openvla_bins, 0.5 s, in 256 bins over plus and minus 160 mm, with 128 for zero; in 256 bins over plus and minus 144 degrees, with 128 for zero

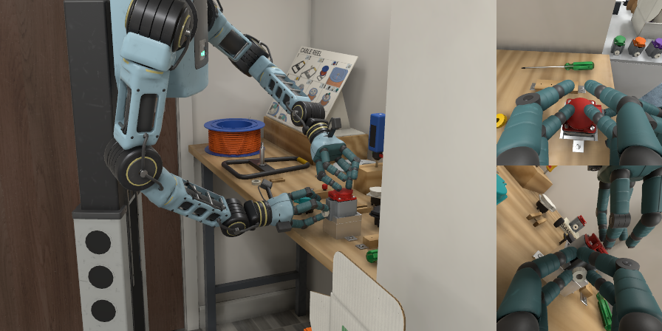R 170 97 1485, 94 -10 33, 20 -62 -76, 0, tips 19 -9 128, 19 4 126, -19 16 130, -19 -16 131. L 229 35 1467, 35 75 -56, -91 12 -40, 11, tips 19 14 131, 19 -14 131, -19 -14 131, -19 14 131. Base. Camera 575, -1 -96 -28

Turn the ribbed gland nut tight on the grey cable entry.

134 131 113 179 122 146 29 128 116 133 128 145 136 128 144 136 128 112 136 128 128 128 128 128 128 27 128 128 128 128 128 128 128 127 128 128 128 128 128 128 128
